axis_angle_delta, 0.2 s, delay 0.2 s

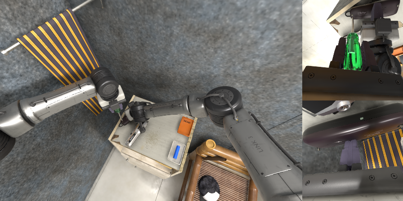R 591 30 53, 52 25 -82, -43 90 0, 0. L 541 87 209, 0 -1 -100, 25 -97 0, 28. Base. Head -10 60. Camera 226 -12 767, 49 -9 -87, -17 -98 0

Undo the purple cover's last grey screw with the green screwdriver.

right position: -0.1 0.0 -0.4; rotation: -0.03 0.99 -0.13 0.2; gripper: 0.0
left position: -0.1 0.1 -0.2; rotation: 0.00 0.00 -1.00 6.8; gripper: 0.0
